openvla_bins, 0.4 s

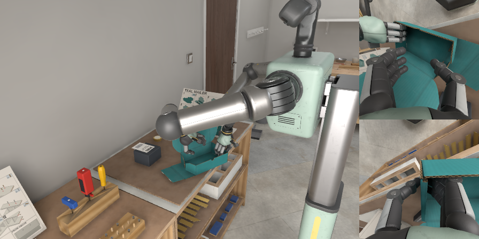R 257 204 1492, -3 87 48, -82 25 -52, 4, tips 0 -4 144, 23 19 146, 0 18 146, -23 17 146. L 88 146 1356, 46 56 69, -61 76 -21, 52, tips 0 34 145, 23 -36 146, 0 -36 147, -23 -32 146. Base. Camera 1654, -3 -92 -40

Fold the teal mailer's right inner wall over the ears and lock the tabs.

117 124 138 126 94 113 1 128 128 128 128 128 128 128 129 128 128 127 128 137 142 103 136 93 109 102 128 135 129 128 133 128 128 131 128 128 124 128 128 128 128
